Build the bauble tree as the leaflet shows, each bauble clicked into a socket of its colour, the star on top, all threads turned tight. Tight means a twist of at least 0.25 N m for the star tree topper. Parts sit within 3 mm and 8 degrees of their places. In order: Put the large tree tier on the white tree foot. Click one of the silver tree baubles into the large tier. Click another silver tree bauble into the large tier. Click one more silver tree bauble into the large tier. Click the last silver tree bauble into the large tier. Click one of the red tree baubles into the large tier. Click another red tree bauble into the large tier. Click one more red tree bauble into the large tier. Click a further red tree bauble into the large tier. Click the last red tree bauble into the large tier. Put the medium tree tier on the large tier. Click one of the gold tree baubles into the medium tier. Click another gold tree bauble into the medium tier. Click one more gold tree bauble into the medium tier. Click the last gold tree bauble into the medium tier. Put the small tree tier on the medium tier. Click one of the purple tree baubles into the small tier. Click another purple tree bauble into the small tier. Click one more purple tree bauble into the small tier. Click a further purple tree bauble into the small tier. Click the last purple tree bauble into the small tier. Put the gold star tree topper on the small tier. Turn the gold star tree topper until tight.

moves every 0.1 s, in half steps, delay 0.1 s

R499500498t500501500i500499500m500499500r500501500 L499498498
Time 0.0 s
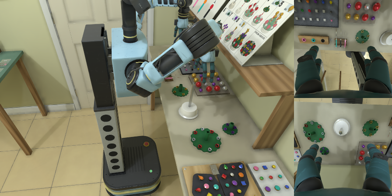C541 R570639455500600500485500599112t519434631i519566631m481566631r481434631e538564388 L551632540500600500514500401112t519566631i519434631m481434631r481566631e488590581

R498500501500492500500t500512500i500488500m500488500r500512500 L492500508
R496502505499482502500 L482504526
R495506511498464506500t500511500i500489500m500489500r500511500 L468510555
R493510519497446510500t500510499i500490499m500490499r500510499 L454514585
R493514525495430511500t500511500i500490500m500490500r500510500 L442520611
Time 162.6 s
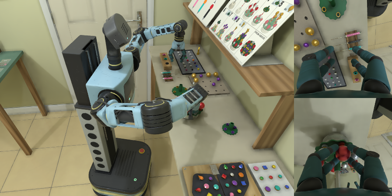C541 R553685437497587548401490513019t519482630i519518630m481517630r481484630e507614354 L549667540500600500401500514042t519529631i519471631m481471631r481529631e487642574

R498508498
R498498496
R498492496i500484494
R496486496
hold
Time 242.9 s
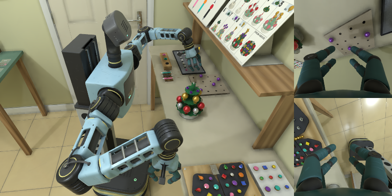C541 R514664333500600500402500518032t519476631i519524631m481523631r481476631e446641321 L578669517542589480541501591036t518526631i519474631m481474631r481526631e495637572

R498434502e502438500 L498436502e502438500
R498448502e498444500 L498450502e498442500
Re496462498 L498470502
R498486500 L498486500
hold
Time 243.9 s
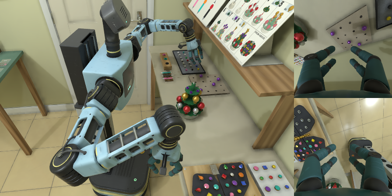C541 R514651333500600500402500518032t519476631i519524631m481523631r481476631e446629321 L578655517542589480541501591036t518526631i519474631m481474631r481526631e495625572

L552548492498500494500
L572564489498500492500
L587582486495500488500e549492480
L597590486495498486500e561488471
L603596484495498488500e573492465
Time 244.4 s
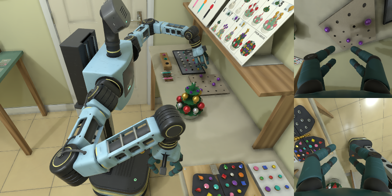C541 R514651333500600500402500518032t519476631i519524631m481523631r481476631e446628321 L591667515545587479541501591036t518526631i519474631m481474631r481526631e501624570

L605592485498496490500
L597578486502498498500
L584560488504500506500
L562538493506502510500
L540520496506502510500
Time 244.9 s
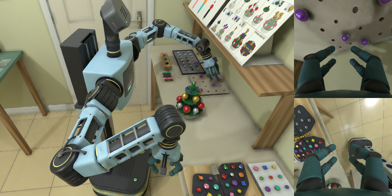C541 R514651333500600500402500518032t519476631i519524631m481523631r481476631e446629321 L611683512546586479541501591036t518526631i519474631m481474631r481526631e517623561

L520508499
hold
hold
hold
hold
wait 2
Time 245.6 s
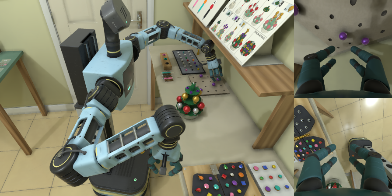C541 R514651333500600500402500518032t519476631i519524631m481523631r481476631e446629321 L615685512543588481541500591036t518526631i519474631m481474631r481526631e523623556

L498522500500498500500
L498542500
L498556500500498502500
L500554500
L498544500
L498530502
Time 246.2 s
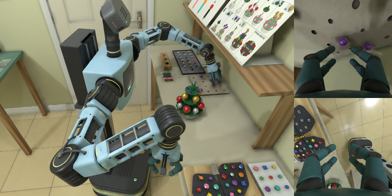C541 R514651333500600500402500518032t519476631i519524631m481523631r481476631e446629321 L615692512543588481541500591036t518526631i519474631m481474631r481526631e524625555

L498518502
hold
L498502500
hold
hold
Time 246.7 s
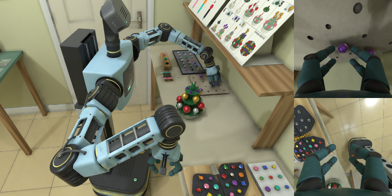C541 R514651333500600500402500518032t519476631i519524631m481523631r481476631e446629321 L615697512543588481540500591036t518526631i519474631m481474631r481526631e525627554

hold
Lt500488500i500512500m500511500r500488500
hold
Lt500489500i500512500m500511500r500488500
Lt500499499i500501499m500505500
Lm500504500
